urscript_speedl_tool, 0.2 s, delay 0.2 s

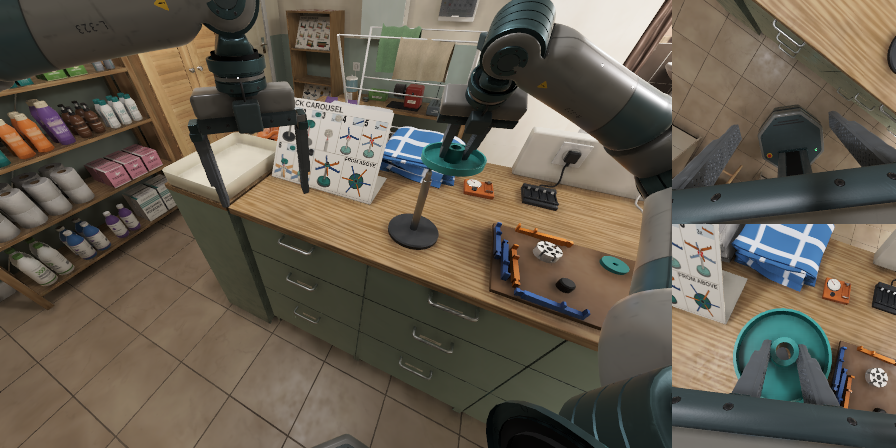R 271 263 532, 14 85 50, 96 0 -26, 37. L -124 256 367, 0 100 0, 96 0 30, 128. Base. Camera 540, 0 67 74, 100 0 0

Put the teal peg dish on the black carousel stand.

speedl(in_tool([-0.001, -0.004, 0.004, 0.00, 0.00, 0.00]), a=5) # right
rq_move(200) # right
speedl(in_tool([-0.003, 0.000, -0.001, 0.00, 0.00, 0.00]), a=5) # left
rq_move(0) # left
set_base([0.000, 0.000, 0.00])
